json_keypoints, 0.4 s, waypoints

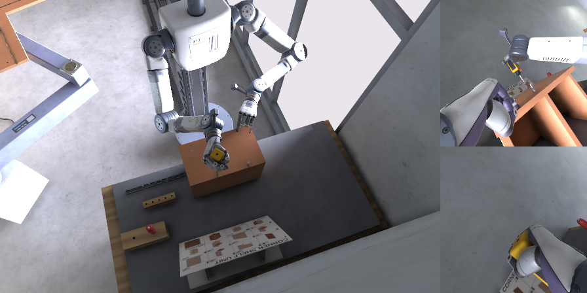R 721 -208 422, 96 26 9, 24 -95 18, 0, tips 24 50 101, 20 49 118, 6 30 86, -8 26 86, -23 38 100. L 515 -36 225, 50 -61 -61, -46 41 -79, 0, tips 21 -44 80, 17 -48 125, 6 -44 74, -10 -40 66, -22 -38 59. Base. Camera 1052 -410 1412, -38 20 -90, 46 89 0
{"right": {"points": [605.7, -239.9, 411.7, 718.6, -198.9, 420.3, 723.5, -217.9, 423.9], "thumb": [23.8, 49.9, 100.6], "index": [19.5, 48.9, 118.2], "middle": [5.5, 30.2, 85.5], "ring": [-8.3, 26.1, 86.0], "little": [-22.6, 37.9, 100.1]}, "left": {"points": [454.0, 37.2, 298.6, 510.0, -31.7, 217.2, 519.2, -39.9, 232.9], "thumb": [21.4, -44.4, 80.3], "index": [17.1, -48.1, 124.6], "middle": [5.9, -43.5, 74.1], "ring": [-9.7, -40.2, 65.8], "little": [-22.5, -38.3, 59.4]}, "base": [0.0, 0.0, 0.000]}

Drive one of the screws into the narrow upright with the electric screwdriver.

{"right": {"points": [607.6, -238.5, 403.6, 721.9, -201.6, 412.3, 726.1, -220.8, 415.8], "thumb": [25.9, 77.5, 78.6], "index": [19.6, 35.5, 111.4], "middle": [6.0, 28.9, 76.0], "ring": [-7.3, 19.8, 72.9], "little": [-18.7, 34.1, 96.9]}, "left": {"points": [456.5, 35.8, 293.9, 511.4, -32.6, 211.4, 520.8, -40.9, 226.9], "thumb": [21.3, -44.5, 80.4], "index": [18.2, -39.1, 121.3], "middle": [5.9, -43.5, 74.2], "ring": [-9.7, -40.7, 66.6], "little": [-22.1, -38.8, 59.8]}, "base": [-0.1, -0.1, 0.000]}
